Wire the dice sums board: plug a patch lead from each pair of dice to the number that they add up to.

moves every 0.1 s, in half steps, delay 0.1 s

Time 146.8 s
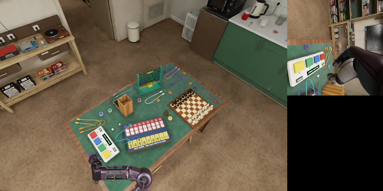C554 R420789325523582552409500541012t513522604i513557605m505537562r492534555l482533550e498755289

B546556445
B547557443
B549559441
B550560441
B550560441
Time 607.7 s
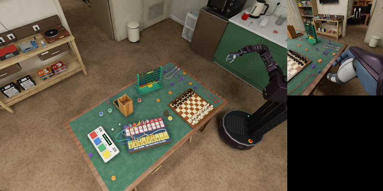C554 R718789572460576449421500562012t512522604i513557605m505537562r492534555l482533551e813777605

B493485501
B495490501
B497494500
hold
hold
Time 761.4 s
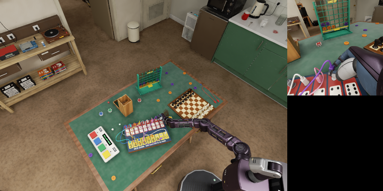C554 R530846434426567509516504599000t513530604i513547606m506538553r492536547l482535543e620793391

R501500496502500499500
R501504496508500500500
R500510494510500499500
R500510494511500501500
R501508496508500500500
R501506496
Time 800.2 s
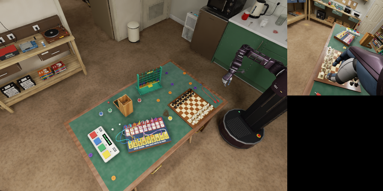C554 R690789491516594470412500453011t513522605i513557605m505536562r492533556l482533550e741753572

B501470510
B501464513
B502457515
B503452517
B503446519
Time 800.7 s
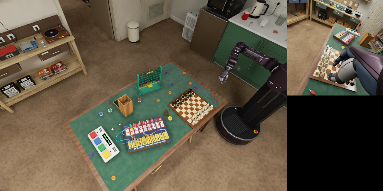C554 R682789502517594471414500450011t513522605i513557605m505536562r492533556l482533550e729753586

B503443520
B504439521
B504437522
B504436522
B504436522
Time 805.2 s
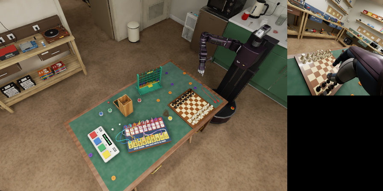C554 R647800533514594470469475408011t513522605i513557605m505536562r492533556l482533550e660760633

R536530480488466518500
R538532479488464518500
R536532480486464518500
R536530480486464518500
R536530480486464518500
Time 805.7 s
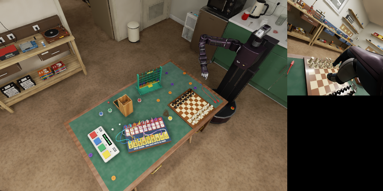C554 R655808528509592463502463407011t513522605i513557605m505536562r492533556l482533550e659766630

R536530480489464520500
R536532480487464520500e497534480
R536532480487464520500e498536478
R536532480486466518500
R536530480489464520500
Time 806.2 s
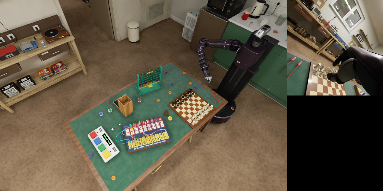C554 R663816524507589456534456417011t513522605i513557605m505536562r492533556l482533550e658775626

R536532480489464520500
R536530480487464520500
R534532480486466518500
R534532480486464518500
R534532480489464520500
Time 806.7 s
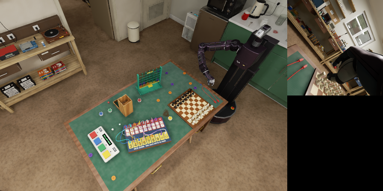C554 R671823519508585448563456436011t513522605i513557605m505536562r492533556l482533550e659785619

R536530480489464520500
R536530480489466520500
R534532480489466520500e502520462
R534532480489466520500
R534530480486464518500
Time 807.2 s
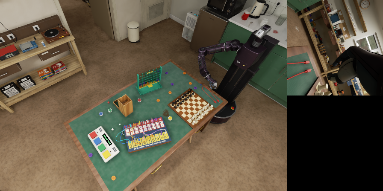C554 R679831514511581443585462462011t513522605i513557605m505536562r492533556l482533550e660792610

R536532480486464518500
R534532479489464520500
R534532480489464520500
R534530480489464520500
R536530480488464518500
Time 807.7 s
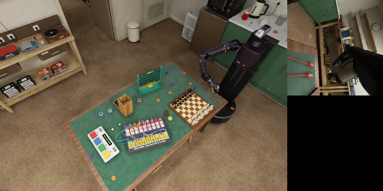C554 R686838509516577438596474493011t513522605i513557605m505536562r492533556l482533550e662797600

R536530478489466520500e508508452
R534532479489466520500e510506452
R532532481487466520500e510506454
R532530481488466518500
R529526484490470517500
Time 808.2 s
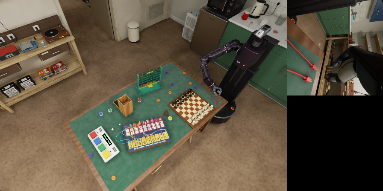C554 R695846504524573436596492526011t513522605i513557605m505536562r492533556l482533550e665801587

R523518486493476512500
R514510492496486507500
hold
R502500499
R502500499
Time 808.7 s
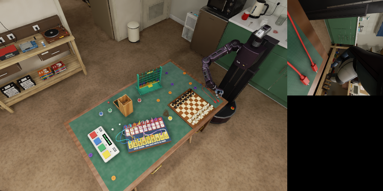C554 R699850502528572436592500539011t513522605i513557605m505536562r492533556l482533550e667801582

hold
hold
R505526495
R508550492
R510564491
R507558494
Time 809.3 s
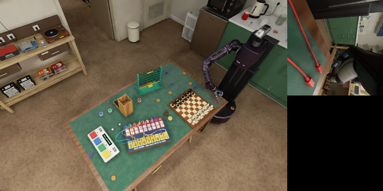C554 R700856501528572436592499539011t513522605i513557605m505536562r492533556l482533550e668804581

R503548497
R502538499
R502522499
R502508499
hold
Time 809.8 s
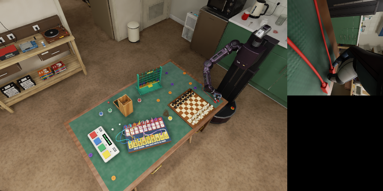C554 R700865500528572436592500539011t512522604i513557605m505536562r492533556l482533550e673809578

Rt501505500i500495500
hold
Rt501505500i501495500
Rt501505500i501493500
Rt501505500
Rt500505500i501492500
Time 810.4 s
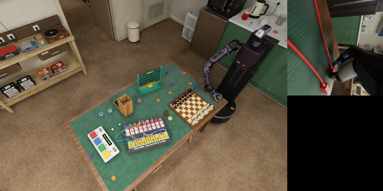C554 R700865500528572436592500539005t512527605i513554606m505536562r492533556l482533550e673809578

Rt500505500i501491499
Rt500503499i501493498
Rt501508497i502488496m500500499r500501499l500500499
Rt502513495i503483494m500500497r500500497l500500498
Rt502515494i503482493l501500498
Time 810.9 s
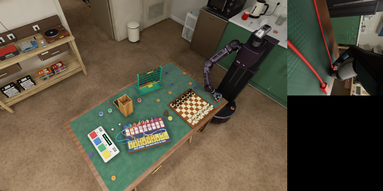C554 R700865500528572436592499539001t512530605i513551607m505536562r492534555l482533550e673809578

Ri504481493m500500497l501500498
Rm500500497r500500498l501501498
Rr500500498
Rm500500497r500500498l500500498
hold
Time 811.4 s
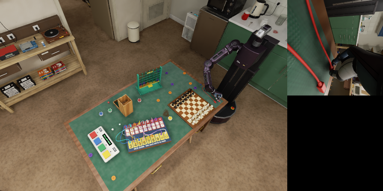C554 R701863500528571436592499539000t510532604i520548607m505536558r492534552l483534547e673808578

Rm500500497r500500498l500500498
hold
Rt505512496
Rt503506499i497492497
R492514502501500504500t501500500i500501500m500500501r500500501l500500501
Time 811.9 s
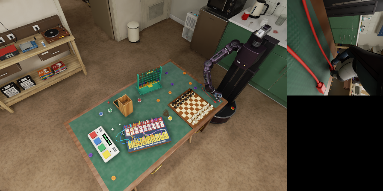C554 R701863500528571436592499539000t508532603i521547606m506536554r492533549l482534544e673808578

R494514502t501498500i501503500
Rt501497500i503504500
Rt502491500i501510500m500500503r500500502l500500501
Rt504490500i498511500m500500505r500500503l500499503
Rt504494500i496512500m500500505l500499503
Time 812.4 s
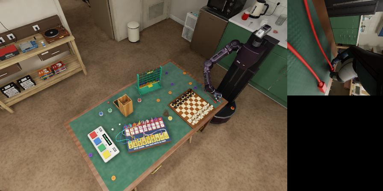C554 R700864500528571436592500539003t508527604i519549605m505536556r492533551l482534545e673808578

Rt503499500i494511500m500500504r500501503l500499503
R502496501i495511501m500500503r500500502e492490502
R504476501i494508501
R501454504i497501500r500500501l500500501
R498442509i500495500
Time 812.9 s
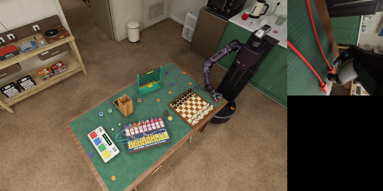C554 R700863500527572436592500539015t512522604i512563605m506536562r492533555l482532549e672807578

R497440511i501494500
R496444509i501495500
R500462506
R501478502
hold
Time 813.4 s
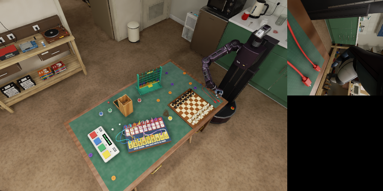C554 R699850502527572436592500539012t512522604i513557605m506536562r492534555l482532550e667802583

hold
hold
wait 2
R504502499
hold
hold
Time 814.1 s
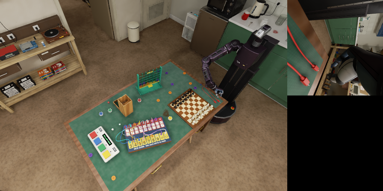C554 R699850503527572436592500539012t512522604i513557605m506536562r492534555l482532550e667802583

hold
R503508497500492500500
R504516493500484500500
R506522490500478500500
R506522490500476500500e515498455
R504524491500474500500e515490448
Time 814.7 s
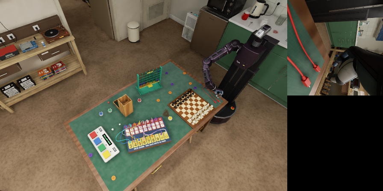C554 R700853501534572439587500549012t512522604i513557605m506536562r492534555l482532550e669803577

R504526491501474502500e517488446
R504534493501482502500e521498455
R503542497e521510470
R502540499
R502532501
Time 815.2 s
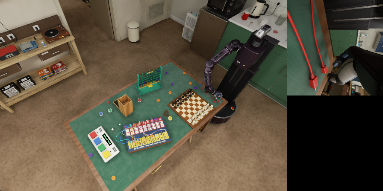C554 R700860500543572445579500561012t512522604i513557605m506536562r492534555l482532550e673802568

R502518499501500502500
R502508499
hold
Rt500503500i500495500
hold
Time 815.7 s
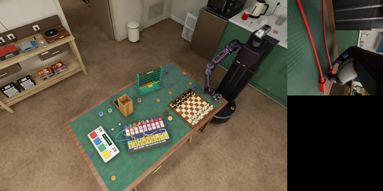C554 R700865500542572445579500561011t512522604i513557605m506536562r492534555l482532550e675804567

Ri500495500
Rt500503500i500495500
Ri500495500
Rt500503501i501495500
Rt500503501i501494500
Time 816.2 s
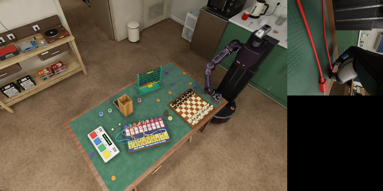C554 R700864500542572445579500561004t512526604i513550606m506536562r492534555l482532550e675804567

Rt501502499i501496498
Rt501508497i501491496m500500498r500500499l501501499
Rt501513495i502487494m500500497r500500497l501500498
Rt501514495l501500498
Rt501514495i502487495m500500497l501500498
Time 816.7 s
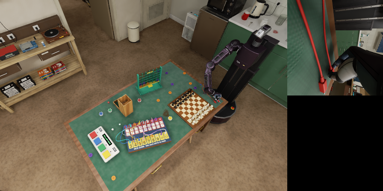C554 R700864500542572445579500561002t512527604i514547605m506536560r492534553l482533549e675804567

Rm500500497r500500498l501500498
Rt502513496r500500498l500500498
Rm500500497r500500498l500500498
hold
R499500498m500500497r500500498l500500498
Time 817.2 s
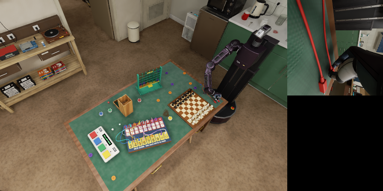C554 R700864500542572445579500561001t512528604i513547605m506536557r492533551l483533546e675804567

R492504494497504503500
R482508486492512510500
R470508481488520516500m500501499r499501499l500501499e483494521
R465506478487528520500e475488530
R465500476486534525500e467480538
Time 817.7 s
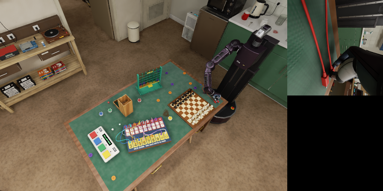C554 R697865498535571439583507556001t512528604i513548605m506537554r492534549l482533544e674803568

R475490476486538526500e463470539
R489476482487536528500r500501499l500501499e457454534
R510464491486530526500e456434522
R528458505488522526500e460416505
R539460514489514522500e468406488
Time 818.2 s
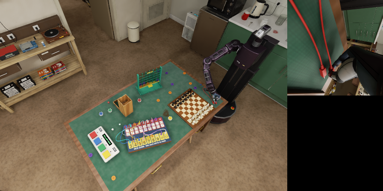C554 R692861493502568427591530530002t513528604i513547605m506538553r491535548l482535543e665795576

R541466520492508517500e480414479
R534476520497504511500e489432480
R527482516498502509500
R520488513
R517490508499500502500
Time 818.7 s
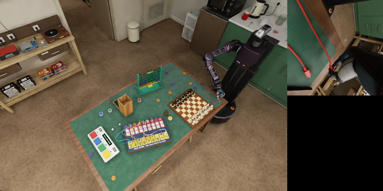C554 R699854497487563423587544521002t513528604i513547605m506538553r492535547l482535543e660776572

R512494505e499494498
R507496502501500502500e499494498
Re499494498
hold
hold
